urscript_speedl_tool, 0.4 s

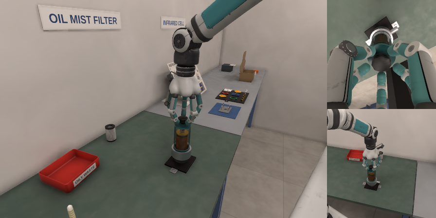R 70 288 585, 0 100 0, 89 0 -46, 45, tips 0 -30 146, 30 -10 146, 18 25 146, -18 24 146, -29 -9 146. Base. Camera 483, 0 40 91, 100 -1 0

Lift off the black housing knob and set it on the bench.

speedl(in_tool([0.000, 0.000, 0.000, 0.00, 0.00, 0.11]), a=5)
rq_move(182)
set_thumb([0.000, 0.000, 0.000])
set_index([0.000, 0.000, 0.000])
set_middle([0.000, 0.000, 0.000])
set_ring([0.000, 0.000, 0.000])
set_little([0.000, 0.000, 0.000])
set_base([0.000, 0.000, 0.000])
